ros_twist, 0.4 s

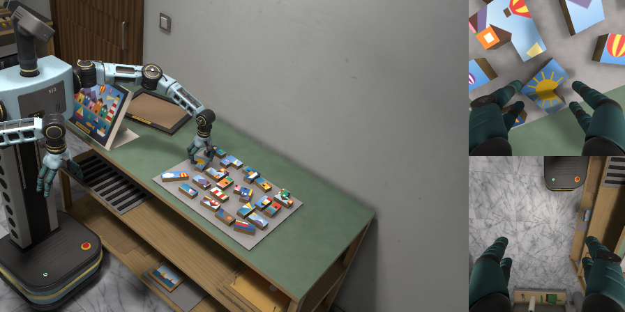R 461 -192 290, 0 0 -100, 0 100 0, 112, tips 19 -66 131, 19 66 131, -19 66 131, -19 -66 131. L 528 501 54, 0 0 -100, -52 -85 0, 74, tips 19 45 131, 19 -45 131, -19 -45 131, -19 45 131. Base. Camera 1455 -839 1301, -39 70 -59, 81 57 15

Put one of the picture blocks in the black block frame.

right_twist: {linear: {x: 0.000, y: 0.000, z: 0.000}, angular: {x: 0.00, y: 0.00, z: 0.00}}
right_gripper: {position: 0.112}
right_thumb: {thumb_x: 0.000, thumb_y: 0.000, thumb_z: 0.000}
right_index: {index_x: 0.000, index_y: 0.000, index_z: 0.000}
right_middle: {middle_x: 0.000, middle_y: 0.000, middle_z: 0.000}
right_ring: {ring_x: 0.000, ring_y: 0.000, ring_z: 0.000}
left_twist: {linear: {x: 0.000, y: 0.000, z: -0.024}, angular: {x: 0.00, y: 0.00, z: 0.00}}
left_gripper: {position: 0.074}
left_thumb: {thumb_x: 0.000, thumb_y: 0.000, thumb_z: 0.000}
left_index: {index_x: 0.000, index_y: 0.000, index_z: 0.000}
left_middle: {middle_x: 0.000, middle_y: 0.000, middle_z: 0.000}
left_ring: {ring_x: 0.000, ring_y: 0.000, ring_z: 0.000}
cmd_vel: {linear: {x: 0.000, y: 0.000}, angular: {z: 0.000}}
